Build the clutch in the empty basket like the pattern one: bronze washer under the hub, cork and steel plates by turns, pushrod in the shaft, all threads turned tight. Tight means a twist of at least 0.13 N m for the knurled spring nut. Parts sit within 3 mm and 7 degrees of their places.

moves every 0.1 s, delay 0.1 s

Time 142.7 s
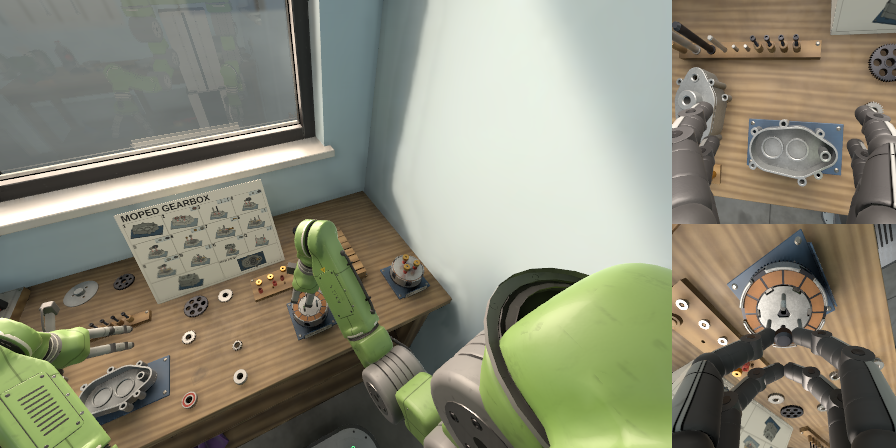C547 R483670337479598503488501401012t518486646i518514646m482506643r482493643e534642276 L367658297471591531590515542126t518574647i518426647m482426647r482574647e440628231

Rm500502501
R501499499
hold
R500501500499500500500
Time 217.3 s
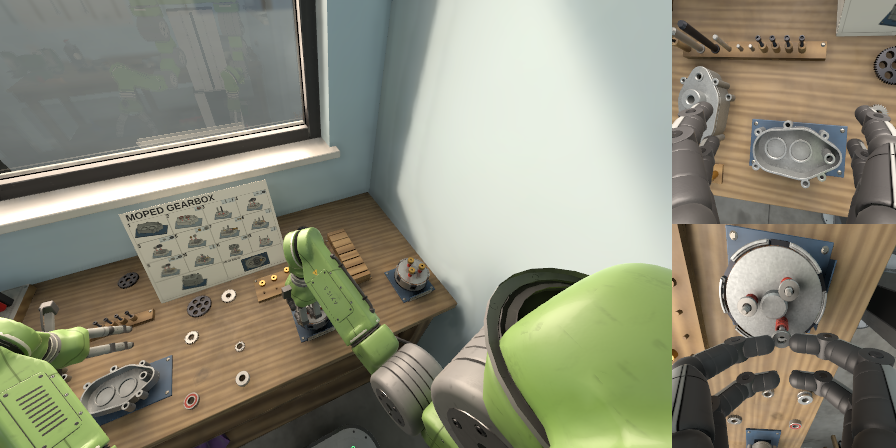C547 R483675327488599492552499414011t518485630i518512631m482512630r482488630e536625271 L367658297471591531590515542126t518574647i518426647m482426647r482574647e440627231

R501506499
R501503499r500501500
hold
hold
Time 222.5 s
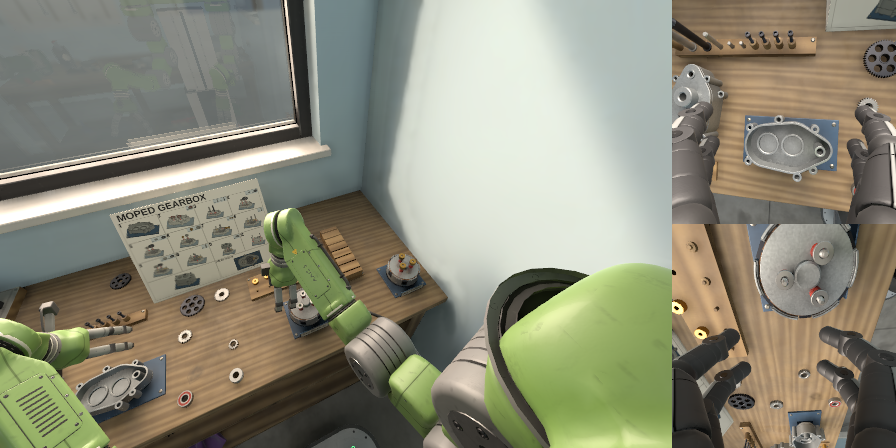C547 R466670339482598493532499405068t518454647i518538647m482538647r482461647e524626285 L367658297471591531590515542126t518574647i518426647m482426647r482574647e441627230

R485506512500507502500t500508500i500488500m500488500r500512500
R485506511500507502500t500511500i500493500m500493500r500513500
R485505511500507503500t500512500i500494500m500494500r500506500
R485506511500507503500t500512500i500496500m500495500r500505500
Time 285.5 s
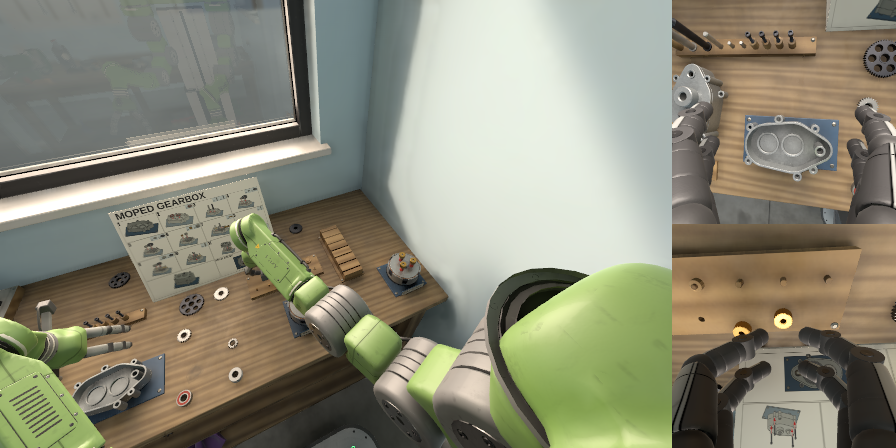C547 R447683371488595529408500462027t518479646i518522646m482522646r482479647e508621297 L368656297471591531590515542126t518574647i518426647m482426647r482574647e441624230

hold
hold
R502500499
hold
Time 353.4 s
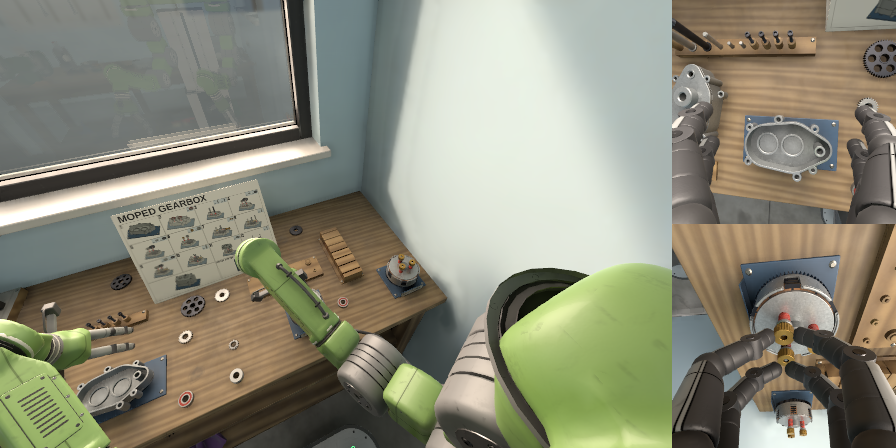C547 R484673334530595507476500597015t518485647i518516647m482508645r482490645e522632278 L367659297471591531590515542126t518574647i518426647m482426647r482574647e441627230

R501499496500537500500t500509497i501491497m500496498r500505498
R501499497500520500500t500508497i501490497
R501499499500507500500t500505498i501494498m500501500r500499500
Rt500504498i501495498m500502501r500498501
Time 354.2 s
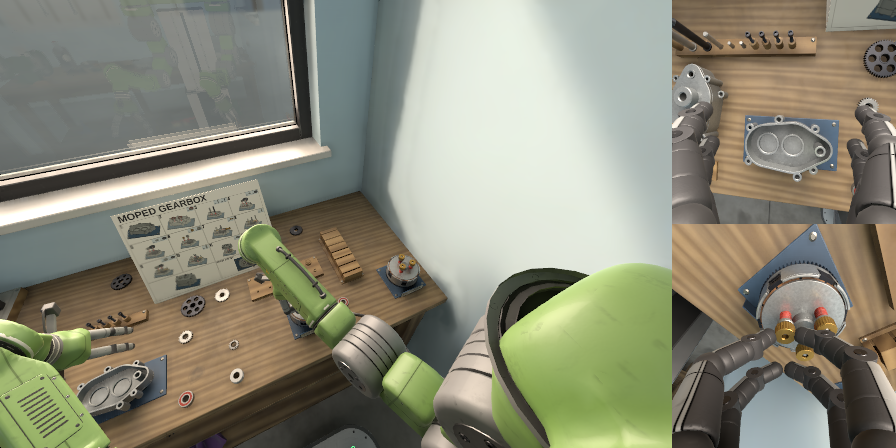C547 R485673332531595493520500598015t518486646i518517647m482508644r482491645e520622282 L367659297471591531590515542126t518574647i518426647m482426647r482574647e441627230

R501499500501492500500t500499500i500501500
R502498501500481500500t500499500m500501500r500499500
R501496503499468500500t500498500i500502500m500502500r500498500
R500495504500454500500t500497500i500502500m500503500r500497500e509505486
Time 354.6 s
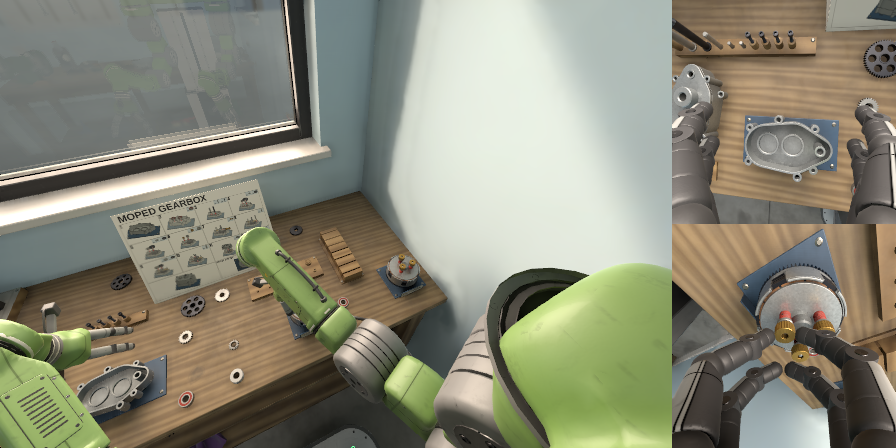C547 R485672332532595500501500600018t518484647i518518647m482508644r482490645e521622281 L367659297471591531590515542126t518574647i518426647m482426647r482574647e441627230

R500496504500445501500t500496500i500504500m500508501r500493501e516508481
R499498504500442500500i500502500m500509501r500493501e520509480
R498499503500442500500m500508502r500493501e522509480
R496499503500442500500i500499500m500505501
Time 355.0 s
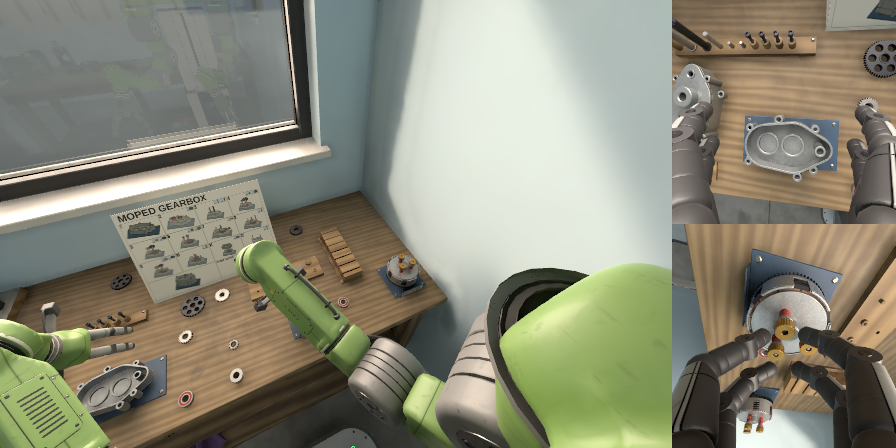C547 R484671335522595522429500570025t518480647i518521647m482516645r482484646e527625273 L367659297471591531590515542126t518574647i518426647m482426647r482574647e441627230

R495500502500441500500m500503501
R495500501500441500500
R496500499500441501500e520500486 Le500501500
R496499498500442501500m500501500
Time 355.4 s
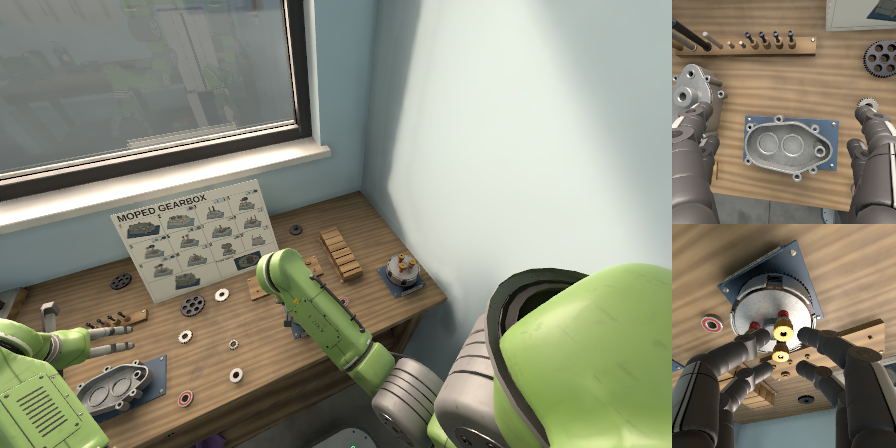C547 R480671336498595531400500492024t518480647i518520647m482519647r482480646e536628266 L367658297471591531590515542126t518574647i518426647m482426647r482574647e441627230

R496499497501441500500r500499501e509502496
R496500496501441500500
R497500495500441500500e499500507
R498499494500441500500e494497513
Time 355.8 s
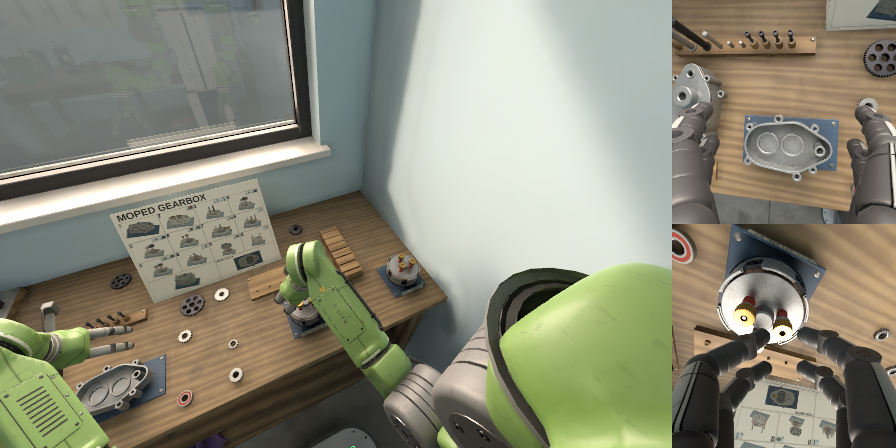C547 R478670335475595519441500420024t518480647i518520647m482520647r482479647e540628264 L367658297471591531590515542126t518574647i518426647m482426647r482574647e440627231

R499500493500440500500e491497519
R501500493500440500500e488495523
R502499494500440500500e486493526
R503499495500441500500
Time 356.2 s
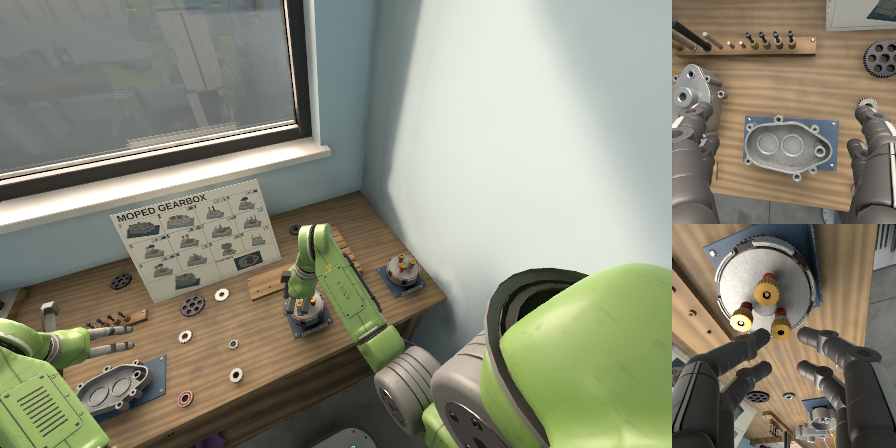C547 R477671332470595493523500403024t518480647i518520647m482520647r482479647e537627271 L367658297471591531590515542126t518574647i518426647m482426647r482574647e441627230

R504499495500441500500e484483525 Le500501500
R505499495500440500500
R506499496500441500500
R506499497500441501500e482476516 Le499501501
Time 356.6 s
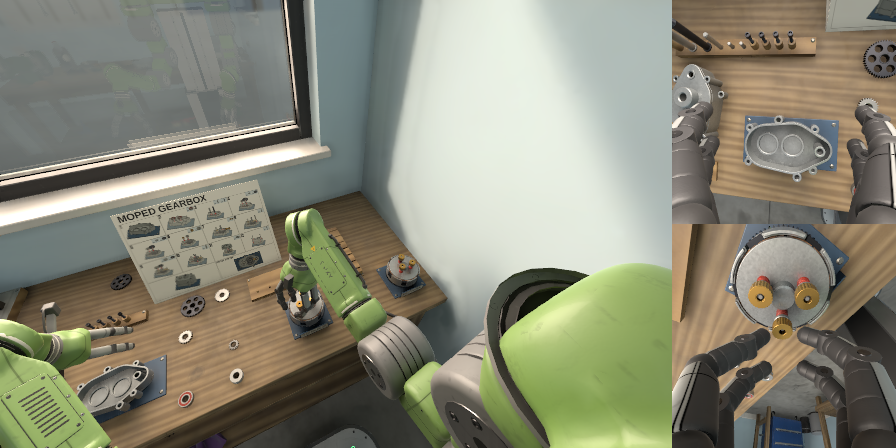C547 R479671329486595472589499454024t518480647i518520647m482520647r482479647e530620281 L367659297471591531590515542126t518574647i518426647m482426647r482574647e441628230

R507499498500440501500
R507500499500440500500e483488508
R507500501501440500500e485494503
R506501502500441500500e488498498
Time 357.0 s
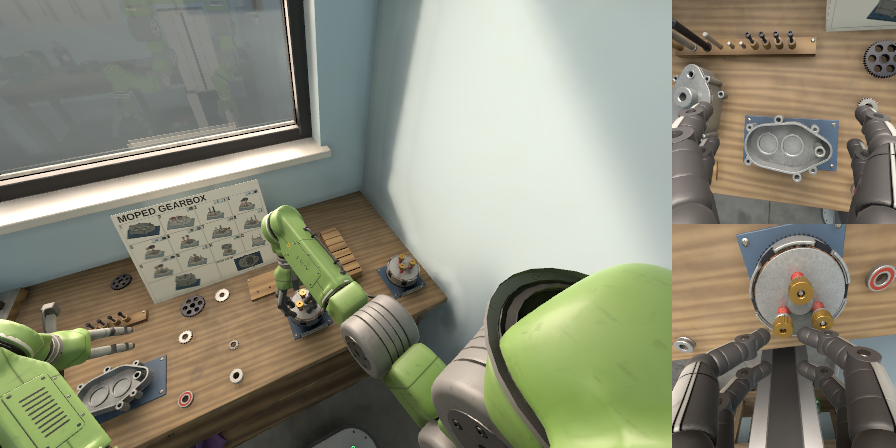C547 R483671329512595471593500537024t518480647i518520647m482520647r482479647e523611286 L368659297471591531590515542126t518574647i518426647m482426647r482574647e441628230

R505503503500443500500e492500494
R504505503500451500500e496500492 Le499502501
R503503503500463500500
R502501501500480500500
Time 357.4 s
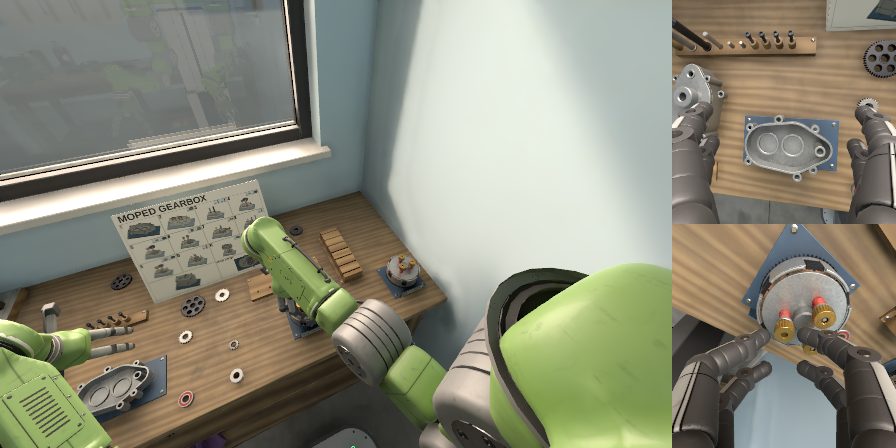C547 R485673331529595487541500591024t518480647i518520647m482520647r482479647e520611284 L368659297471591531590515542126t518574647i518426647m482426647r482574647e441629230

R501500500500493501500
hold
hold
R501500500500501500500t501503500i500496500m500497500r500504500
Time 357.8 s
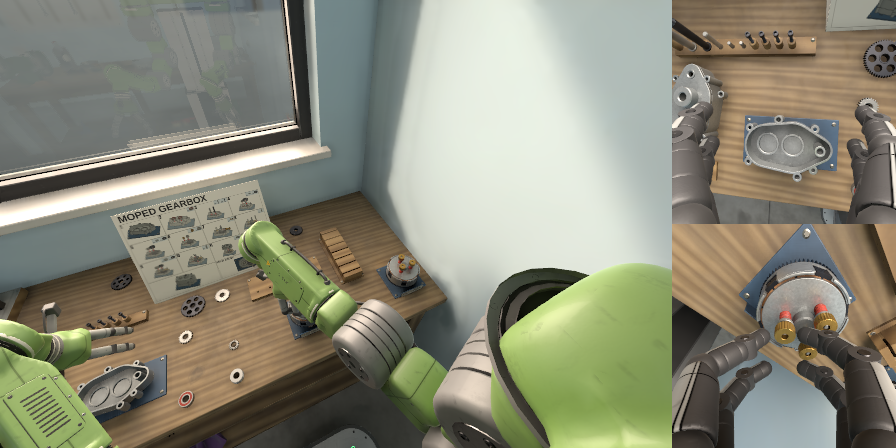C547 R485673331530595490530500595024t518480647i518520647m482520647r482479647e520609283 L367659297471591531590515542126t518574647i518426647m482426647r482574647e441629230

R501500501500504500500t501506500i500494500m500495500r500506500
R501500500500512500500i500494500r500506500
R500499498500523500500t500502500m500495500r500505500e499510507 Le501496499
R499500496500539500500t500505498i500493497m500495498r500507497
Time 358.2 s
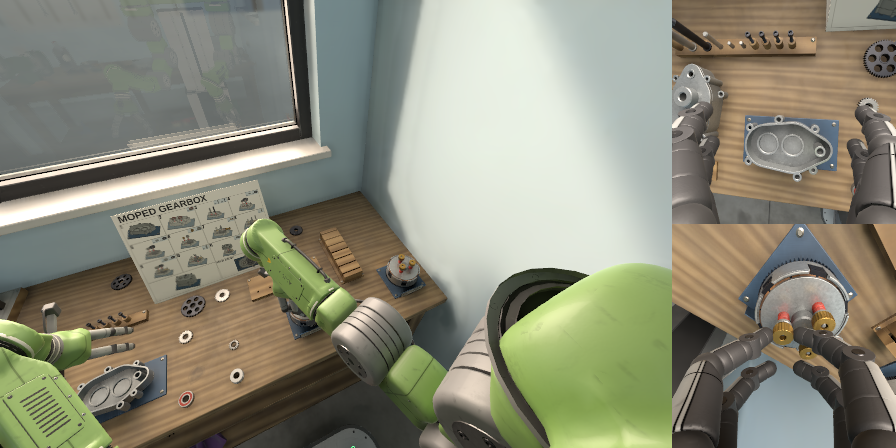C547 R484673332529595487542500591016t519484647i518516647m482516647r482485647e520609284 L367659297471591531590515542126t518574647i518426647m482426647r482574647e441629231

R498500496500553500500t500512495i500484493m500487494r500515493
R497499496500559500500t500515493i500479490m500483492r500517491e509509507
R496499497500560500500t500513494i500482492m500489495r500511495e513507502
R496499498500560500500t500513495m500492497r500507497
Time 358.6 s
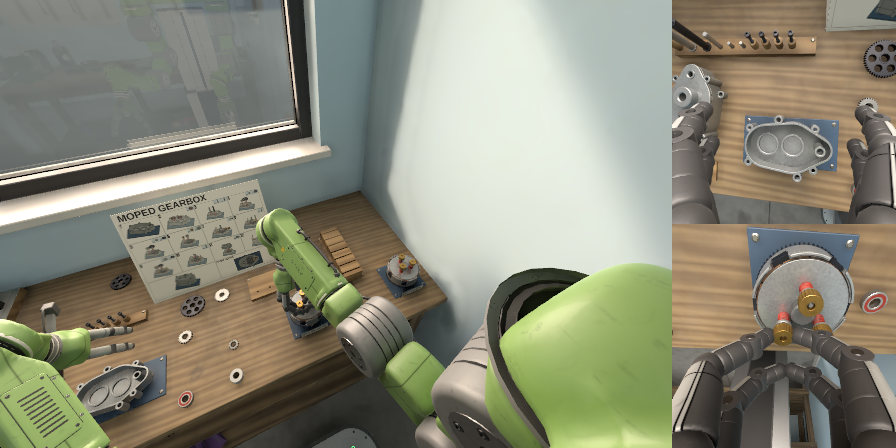C547 R482673329512595471593500537013t519485646i518514646m482507643r482495642e522613287 L368659297471591531590515542126t518574647i518426647m482426647r482574647e441627230

R496499499500560500500i500483493m500493497
R496499501500561500500t500512495
R496499502500561500500t500510496i500486495m500496499r500504499
R496499503500561500500t500511496
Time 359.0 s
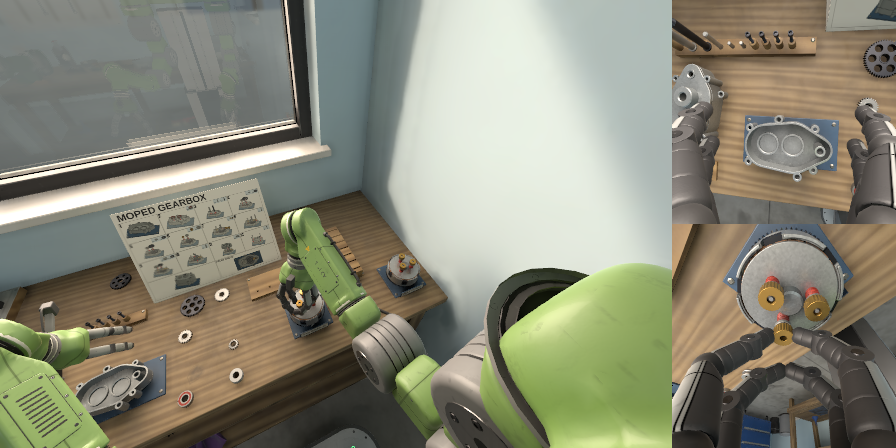C547 R479672330485595472588500452013t518485647i518514646m482507643r482495643e529623284 L368658297471591531590515542126t518574647i518426647m482426647r482574647e441627230

R497500504500560500500m500495498r500505498e514529479 Le499499501
R498499505500560500500t500510496m500496498r500504498
R499499505500561500500i500487495m500497499r500503499
R501499505500561500500t500508497i500488495m500498499r500502499
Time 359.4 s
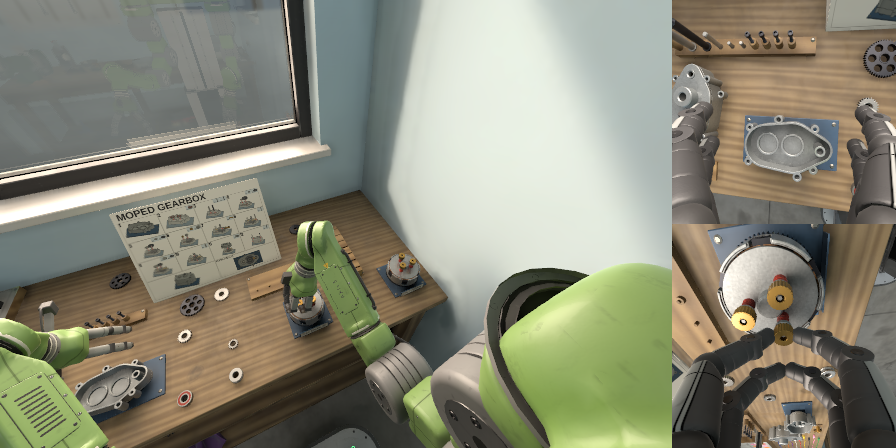C547 R477672332469595494519500402014t518485647i518515647m482507643r482495643e535636275 L367657297471591531590515542126t518574647i518426647m482426647r482574647e441626230

R502499505500561500500i500488496
R503500505500561500500i500489496m500499499r500501499
R504499505500561500500m500499500r500501500
R505499504500561500500t500507497
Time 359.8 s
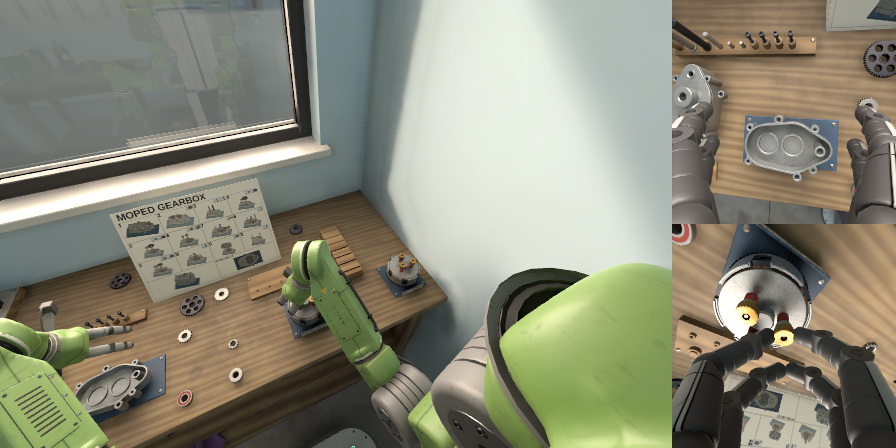C547 R478672336476595520437500423014t518485647i518515647m482508644r482494643e537643268 L367657297471591531590515542126t518574647i518426647m482426647r482574647e441626230

R506500503500561500500i499489496
R507500502500561500500
R507500500500560500500i499489496
R507500499500560500500i499489496r500501499
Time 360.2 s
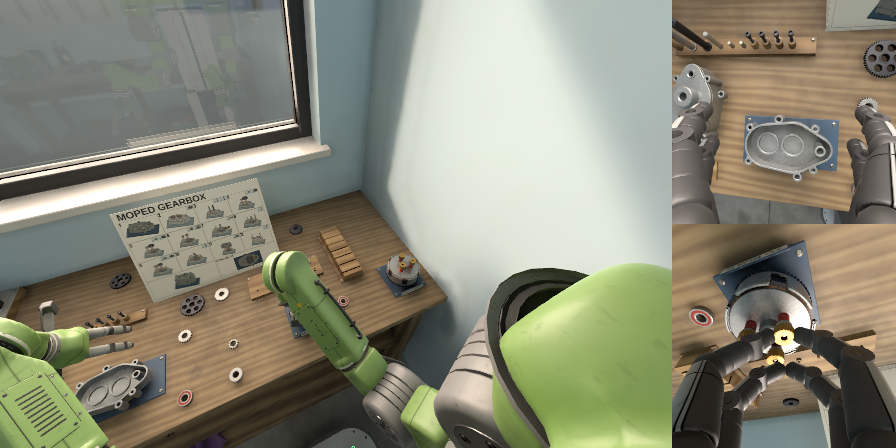C547 R481672337500595531400500500014t518485647i518515647m482508644r482494644e534643269 L367658297471591531590515542126t518574647i518426647m482426647r482574647e441626231

R507499498500560500500i499489496e478485515
R506499497500561500500i499489496
R505500496500561500500t501508497i499488496m500498499r500502499
R505500495500560500500i499488496m500497499r500503499
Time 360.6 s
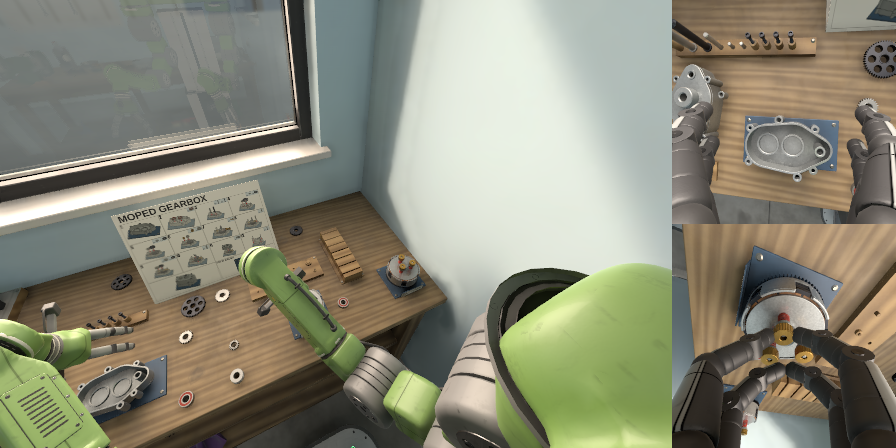C547 R484674335527595517446500584014t518484647i518514646m482508644r482494644e523637277 L368659297471591531590514542126t518574647i518426647m482426647r482574647e441627230

R504499494500558500500t500510496i499488495m500496498r500504498
R503499494501549500500i499487495
R502499496500537500500i499487495
R502499497500521500500i499487495
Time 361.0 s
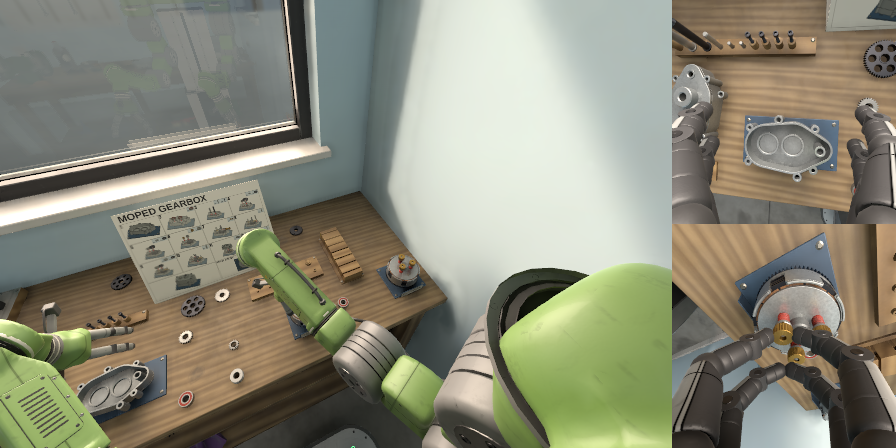C547 R485674333532595497509500600014t518485647i518514647m482507644r482494643e520625281 L368659297471591531590515542126t518574647i518426647m482426647r482574647e441627230

Ri499487495
Rt500509497i499489496m500498499r500502499
Ri499488496m500497499r500503499
Rt500508497i499490496
R502500500500497500500t500503499i500497499m500499500r500501500
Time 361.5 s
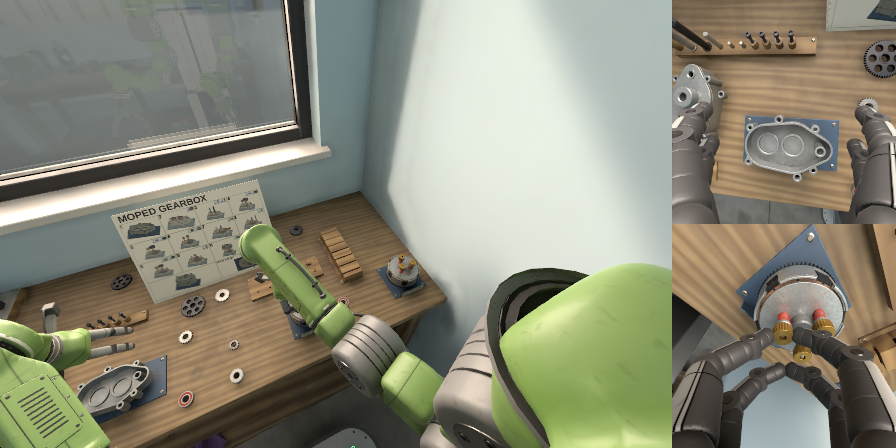C547 R485673332531595493521500598014t518485647i518515647m482507644r482494643e520622282 L368659297471591531590515542126t518574647i518426647m482426647r482574647e441627230

R502499501500492500500t500499500i500501500m500501500r500499500
R502498501500480500500t500499500i500501500m500501500r500499500
R501496503500467501500t500498500i500502500m500502500r500498500
R501495504500454501500t500498500i500502500m500503500r500497500e510505485 Le499501501
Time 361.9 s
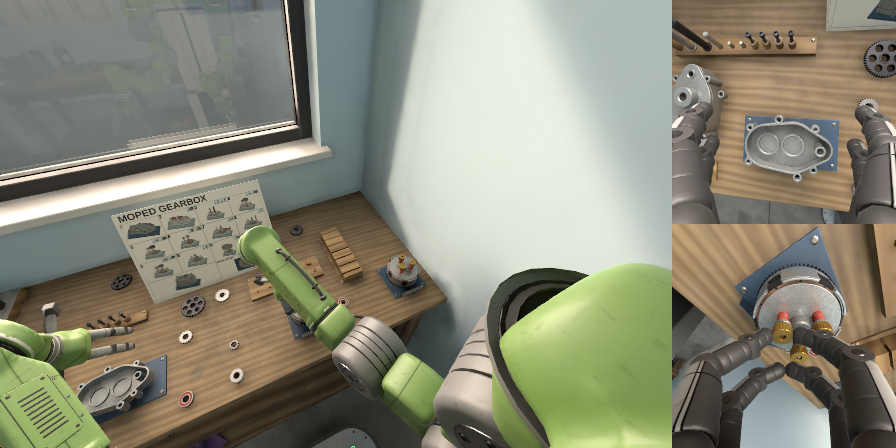C547 R485673333532595500500500600018t518483647i518516647m482509644r482493644e521624280 L368659297471591531590515542126t518574647i518426647m482426647r482574647e441627230

R500496504500446500500t500496500i500504500m500506501r500493501e515507481
R498498504500442500500t500497500m500508502r500491502e519509480
R497499504500441500500t500499500m500508502r500491502e521509480
R496499503500441500500r500493502e523508481
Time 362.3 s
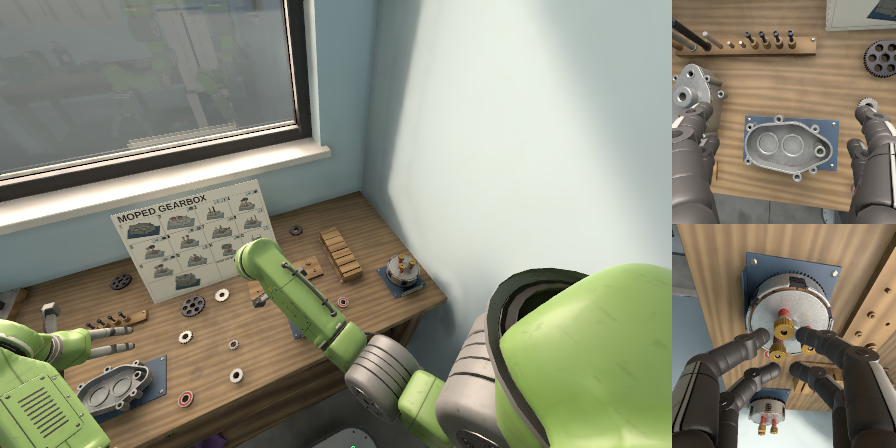C547 R484672336524595519437500578024t518479647i518519647m482514645r482487645e526626274 L367659297471591531590515542126t518574647i518426647m482426647r482574647e441627230

R496499502501442500500m500504501e523507482
R495499501501442500500e522505484
R495500499500441500500e519502487
R495500498500441500500r500499500e515500491
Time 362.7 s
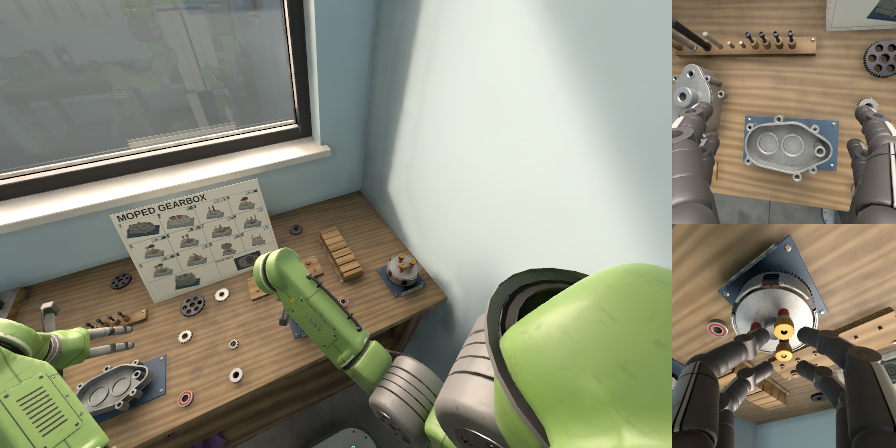C547 R481671337501595532400500503025t518479647i518520647m482520646r482481646e536628266 L367658297471591531590515542126t518574647i518426647m482426647r482574647e441627230

R496500497500441500500e510500495
R497500495500441500500e504502501
R497499495500441500500
R498499494500441500500e495497513
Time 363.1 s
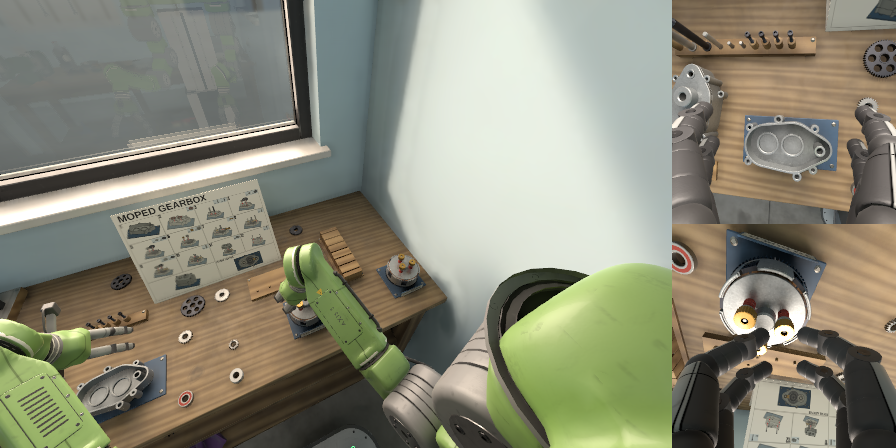C547 R478671336477595521432500426025t518479647i518520647m482520647r482480646e540628264 L367659297471591531590515542126t518574647i518426647m482426647r482574647e440627231

R499499494500441500500e491495518
R501500494500440500500e489495523
R502500494500440500500e487490526 Le500500500
R503500494500440500500
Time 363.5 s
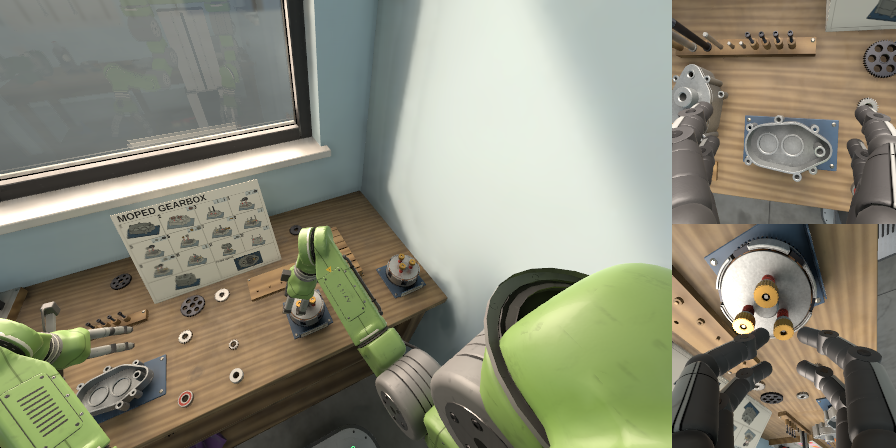C547 R477671333469595496512500401025t518479647i518520647m482520647r482480646e537627271 L367658297471591531590515542126t518574647i518426647m482426647r482574647e441627230

R504499494500441500500
R506499495500441500500e483484524
R506498496500440500500
R506499498500440501500
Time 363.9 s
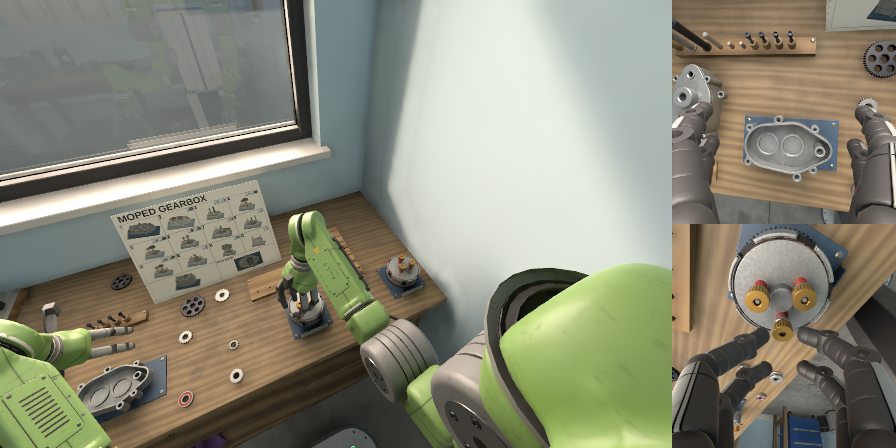C547 R479672330483595474583499444025t518479647i518520647m482520647r482480646e531620281 L367659297471591531590515542126t518574647i518426647m482426647r482574647e441628230

R507499499500440501500e482480513
R507499499500441500500e483488508 Le499501501
R506500500500441500500e485492503 Le499502501
R506501502500441500500e488495497 Le499502501
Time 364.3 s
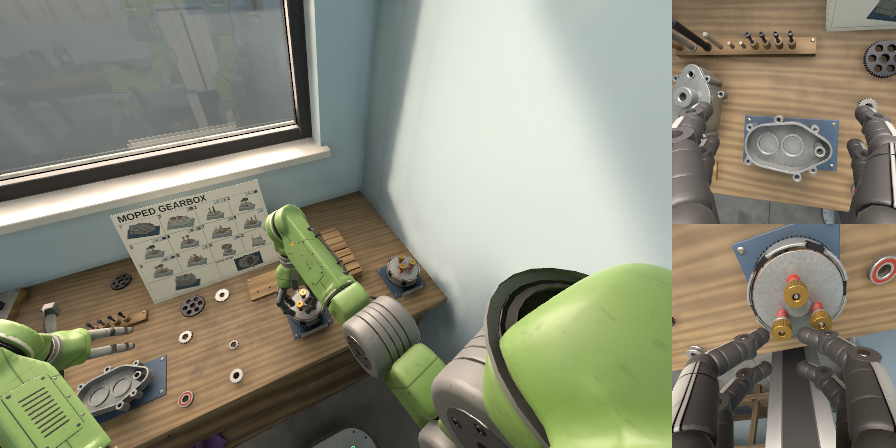C547 R482672329509595469596500527025t518479647i518520647m482520647r482480646e523612287 L368659297471591531590515542126t518574647i518426647m482426647r482574647e441628230

R505503503500442500500
R504504503500451500500
R503503503500463500500
R502502501500480501500
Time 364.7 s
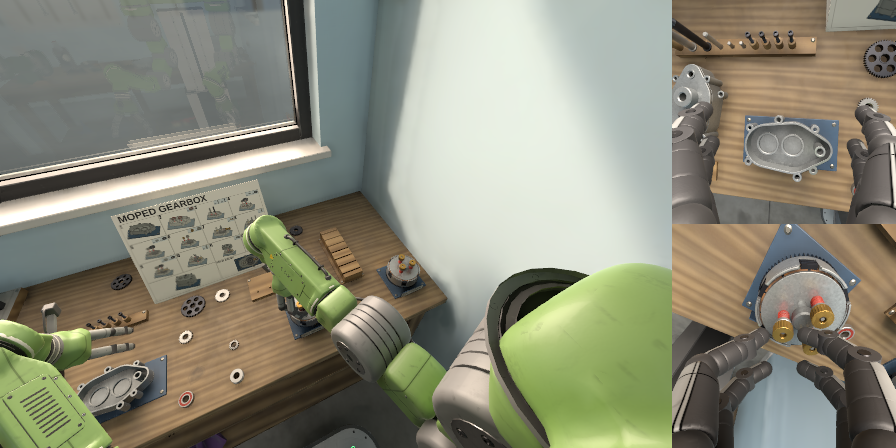C547 R484673331528595485547500588025t518479647i518520647m482520647r482480646e520610284 L368659297471591531590515542126t518574647i518426647m482426647r482574647e441629230

R501501500500493501500i500501500
hold
Ri500502500
Rt500504499i500498500m500497500r500502500
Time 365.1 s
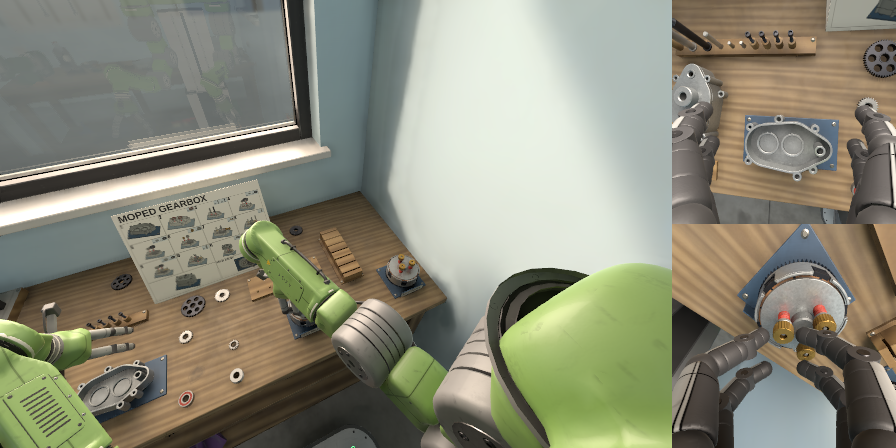C547 R485674332530595490530500595023t518479647i518519646m482520647r482480646e520609283 L367659297471591531590515542126t518574647i518426647m482426647r482574647e440629231

R500500500500501500500t500506499i500496500m500495500r500505500
R500500500500504500500t500506500m500495500
R500500499500512500500t500500501i500496500m500495500r500505500
R500499498500523500500t500504498i500494498m500494498r500506498e499508507 Le501497499
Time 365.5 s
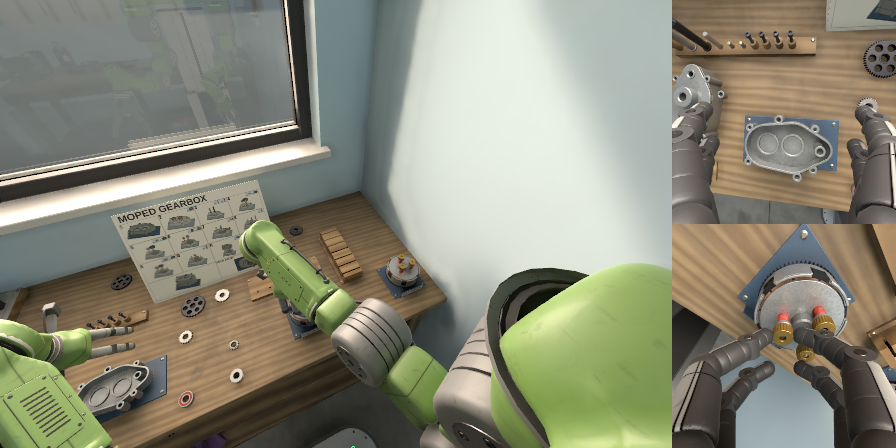C547 R484674332530595490533500594017t518483647i518516646m482516647r482483646e520609284 L367659297471591531590515542126t518574647i518426647m482426647r482574647e441629231

R499500497500539500500t500514493i500482492m500483492r500517492
R498500496500553500500t500521490i500473486m500475486r500525487
R497499496500559500500t500518491i500476488m500482490r500518490e509510507
R496499497500560500500t500518492i500476489m500485493r500515493e513508502
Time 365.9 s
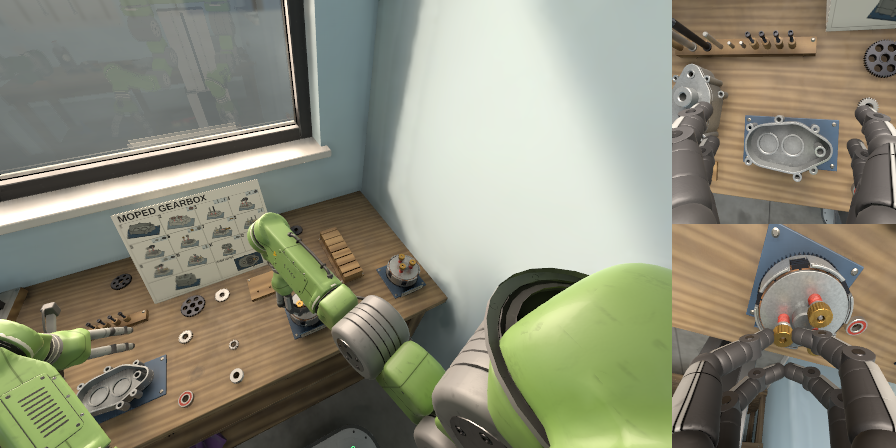C547 R483674331521595476576500565013t518485646i518514646m482505642r482494642e520613287 L367659297471591531590515542126t518574647i518426647m482426647r482574647e441627230

R495499498500560500500m500486493r500514493
R495499499501561500500t500517493i500477489r500513494
R495499500501560500500t500516494m500487494
R495499501500560500500t500515494i500478490m500488494r500512494
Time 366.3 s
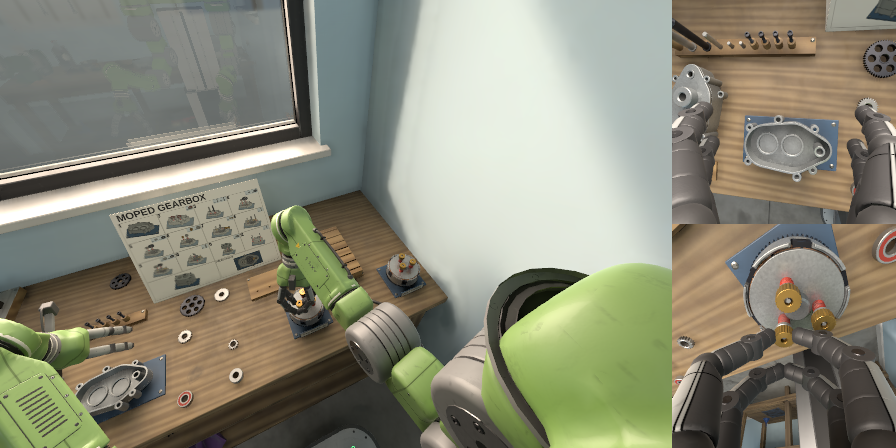C547 R480673330495595469599500483012t518486646i518515646m482505642r482494642e526619285 L367658297471591531590515542126t518574647i518426647m482426647r482574647e441627230

R495499503500561500500t500514494i500479491m500489495r500511495
R496499504500561500500t500513494i500481492m500491496r500509496
R497499505500561501500t500511495i500482493m500492497r500507497
R498499505500560501500i500483493m500493497r500506497
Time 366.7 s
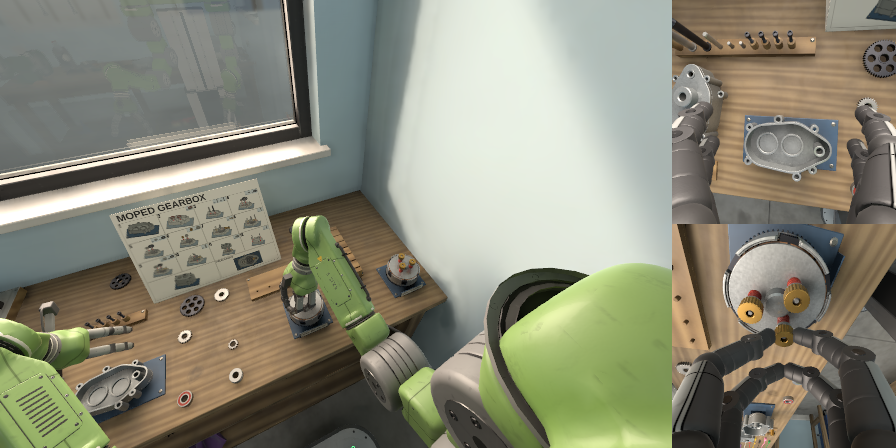C547 R477673331473595484549500413013t518486646i518515646m482506643r482494643e533635278 L367658297471591531590515542126t518574647i518426647m482426647r482574647e440627230

R499499506500560500500t501510496i500484494m500494498r500505498
R500499506500560500500t501509496
R502499506500561500500t500509496i500485494m500495498r500505498
R503500506500561500500
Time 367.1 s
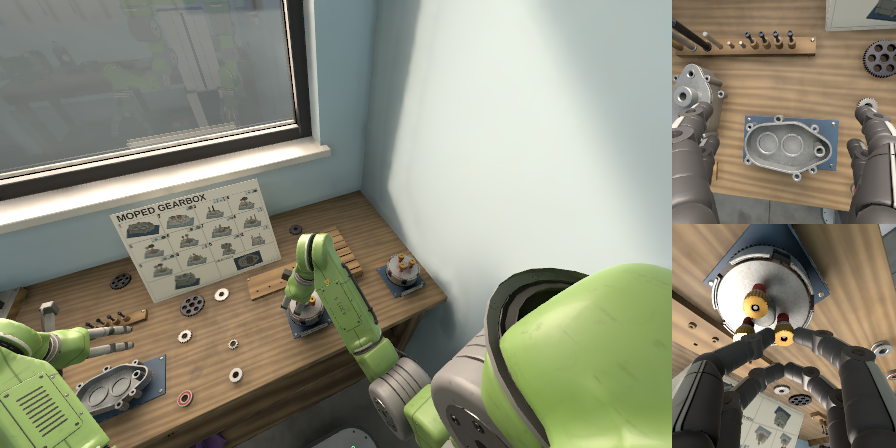C547 R477673335472595514455500411013t519486646i518515646m482506643r482494643e537644269 L367658297471591531590515542126t518574647i518426647m482426647r482574647e440627231

R504499505501561500500r500504498e496500497
R505499504501561500500e490497501
R506499503501561500500t500510496i500485494r500505497e485495506
R506499502500561499500e480494511
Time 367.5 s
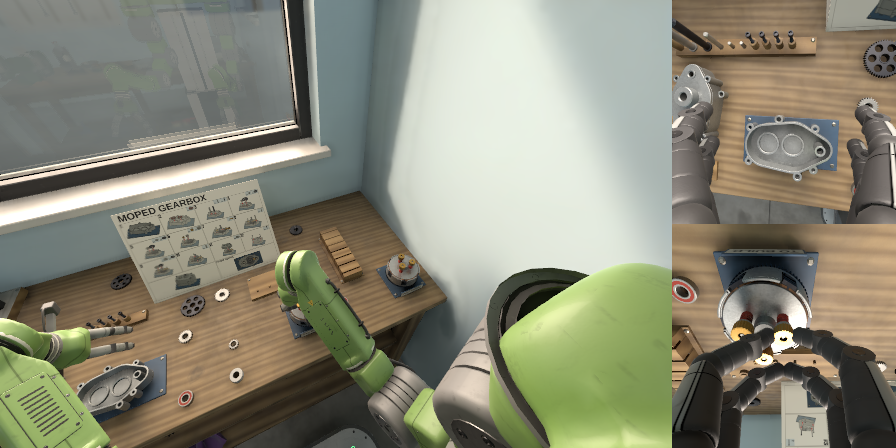C547 R479674337489595529406500467013t518485646i518515646m482506643r482493643e535645268 L367658298471591531590515542126t518574647i518426647m482426647r482574647e440627231

R506499501500561499500t500511496i500484494m500493497r500507497
R506499499500561500500
R506499498501561500500
R505499497500561500500
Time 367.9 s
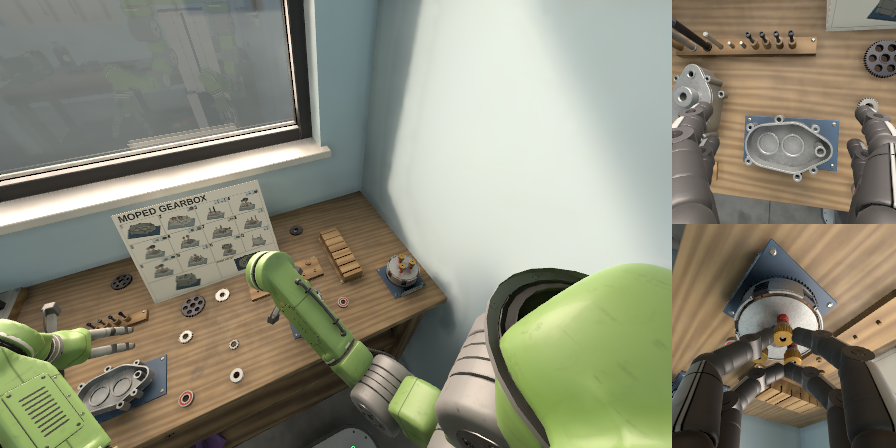C547 R483674337516595526415500552013t518485647i518514646m482505643r482493643e527642273 L367659298471591531590515542126t518574647i518426647m482426647r482574647e441628231

R504499496500561500500
R504499495500559499500i500487494m500495497r500506497
R503499495500550499500
R502499497500538500500t500511496i500487495r500505498
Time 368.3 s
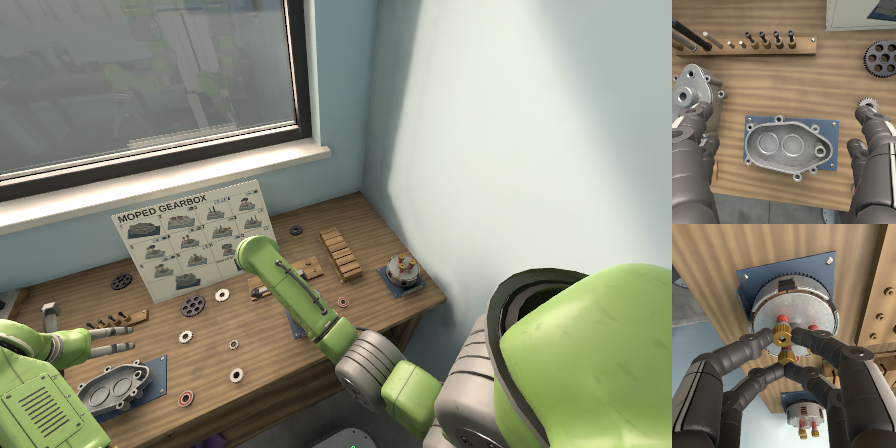C547 R484674334531595505485500599013t518484647i518514646m482506643r482493643e521628280 L367659297471591531590515542126t518574647i518426647m482426647r482574647e441628231

R501499498501521500500
R502499499501508500500
Rt500512495r500506498
hold
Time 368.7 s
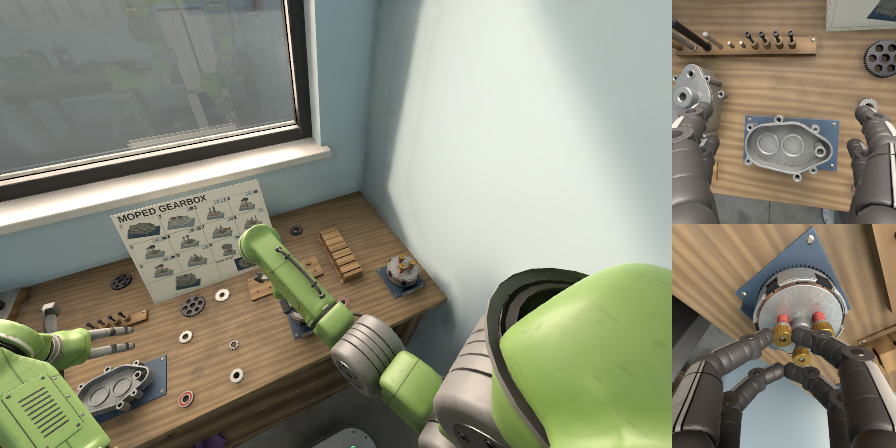C547 R484674333531595494521500598014t518484647i518514646m482506643r482493643e520623283 L368659297471591531590515542126t518574647i518426647m482426647r482574647e441627230

R501499500500499500500t500509496i500490496m500496498r500504498
R501499500500497500500t500503499i500496499m500498499r500501499
R502499501500492500500t500499500i500501500m500501500r500499500
R502498502500480500500t500499500i500501500m500501500r500499500
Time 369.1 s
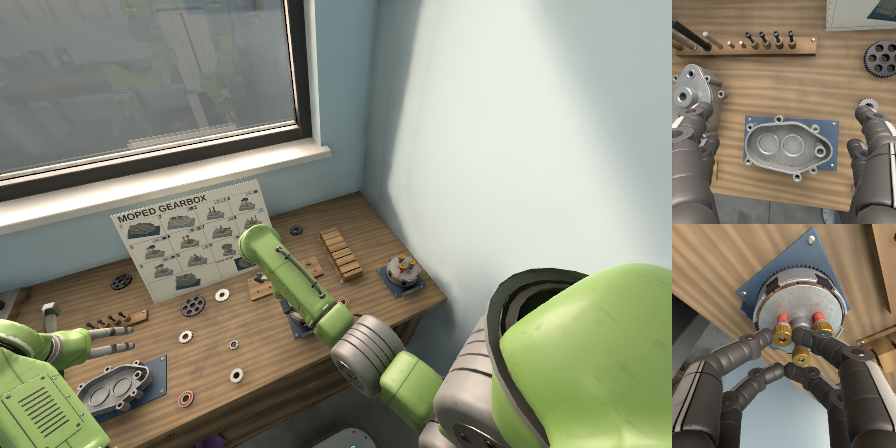C547 R484674333531595494518500598015t518483647i518514646m482506643r482493643e520623283 L368659297471591531590515542126t518574647i518426647m482426647r482574647e441627230

R502496502500468500500t500499500i500502500m500502500r500498500
R501495503500455500500t500498500i500503500m500502500r500497500e510504484 Le500501501
R499495504500446501500t500497500i500504500m500504500r500496500e515507481
R498497504500442500500m500506501r500495501e519509480
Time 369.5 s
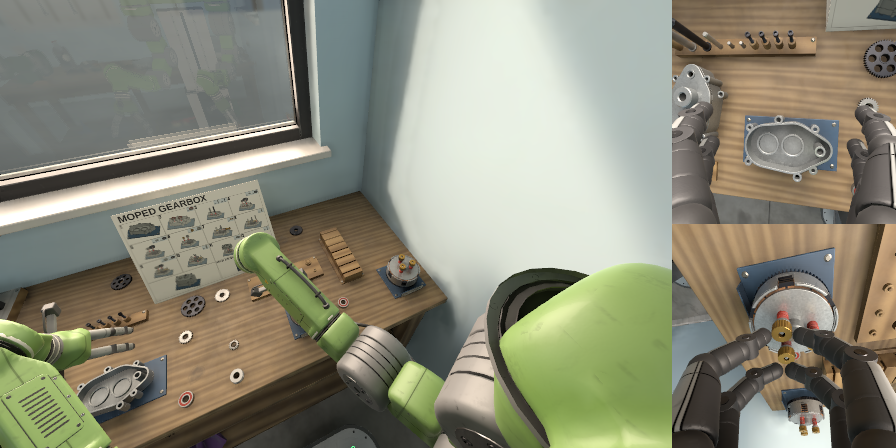C547 R484673335530595511465500594020t518481647i518517646m482509643r482491643e522624278 L368659297471591531590515542126t518574647i518426647m482426647r482574647e441628230

R497499504500441500500m500508502r500493502e522510480
R496500504500441500500t500500499i500501500m500508502r500493502e523508481
R496500502500441500500i500501500m500506502r500494502e524507483 Le501498500
R496500501500441500500e522506484
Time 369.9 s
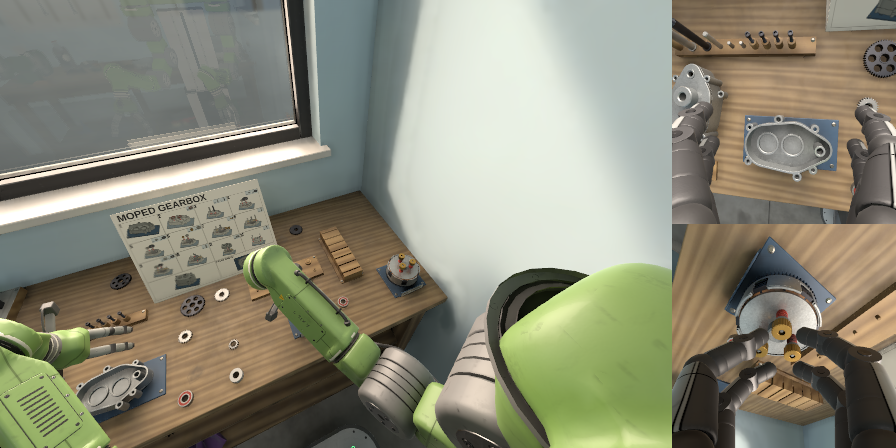C547 R482671337511595529406500534024t518479647i518519646m482517645r482483645e531627270 L367658297471591531590515542126t518574647i518426647m482426647r482574647e440628231

R495499499500442501500m500502501r500497501e519503487
R496499498500442501500e515501490
R496499497501441500500e511497495 Le500500500
R496500496501441500500m500501500e505499500
